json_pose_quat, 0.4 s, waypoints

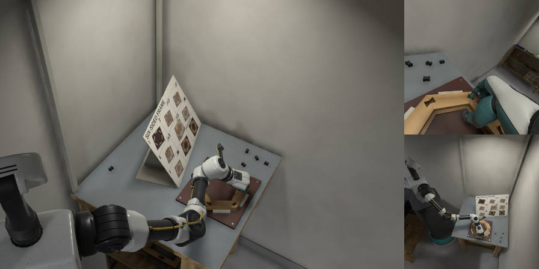R 364 -738 47, 22 -16 -96, -34 -94 8, 19, tips 15 23 125, 15 71 126, 6 43 74, -10 40 66, -21 39 59. Base. Camera -589 -177 1390, 67 -26 -70, -29 -95 7
{"arm": {"position": [0.364, -0.738, 0.047], "rotation": [0.062, 0.977, -0.164, 0.121], "gripper": 0.019, "thumb": [0.015, 0.023, 0.125], "index": [0.015, 0.071, 0.126], "middle": [0.006, 0.043, 0.074], "ring": [-0.010, 0.040, 0.066], "little": [-0.021, 0.039, 0.059]}, "base": [0.000, 0.000, 0.000]}

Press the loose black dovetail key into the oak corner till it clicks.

{"arm": {"position": [0.366, -0.726, 0.066], "rotation": [0.065, 0.978, -0.159, 0.121], "gripper": 0.018, "thumb": [0.015, 0.023, 0.124], "index": [0.015, 0.070, 0.125], "ring": [-0.010, 0.040, 0.065]}}
